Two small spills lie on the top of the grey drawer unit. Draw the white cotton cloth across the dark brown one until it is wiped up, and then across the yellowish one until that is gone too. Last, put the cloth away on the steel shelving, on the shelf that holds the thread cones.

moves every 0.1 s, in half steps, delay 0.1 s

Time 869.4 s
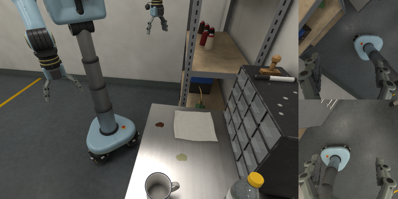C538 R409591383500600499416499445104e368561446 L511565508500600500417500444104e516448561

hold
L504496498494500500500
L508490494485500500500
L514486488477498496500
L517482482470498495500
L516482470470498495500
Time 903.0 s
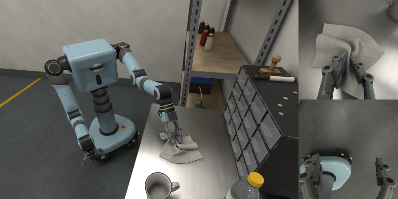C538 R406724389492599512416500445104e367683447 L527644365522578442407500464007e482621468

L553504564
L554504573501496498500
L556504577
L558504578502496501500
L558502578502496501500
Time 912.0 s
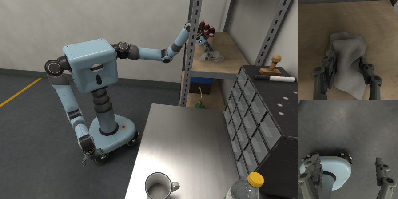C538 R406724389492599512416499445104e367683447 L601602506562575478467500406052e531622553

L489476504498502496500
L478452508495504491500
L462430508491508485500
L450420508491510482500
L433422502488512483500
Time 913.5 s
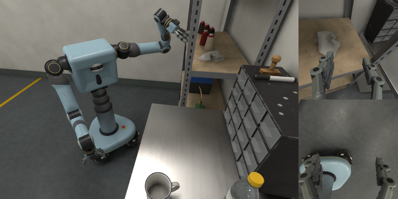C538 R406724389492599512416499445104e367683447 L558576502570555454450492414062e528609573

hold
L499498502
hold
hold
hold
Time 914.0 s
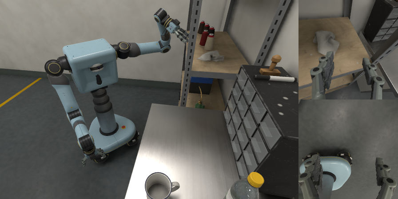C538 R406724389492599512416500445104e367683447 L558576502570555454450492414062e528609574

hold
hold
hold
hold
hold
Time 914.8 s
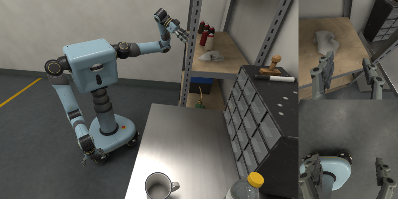C538 R406724389492599512416499445104e367683447 L558576502570555454450492414062e528609574

done
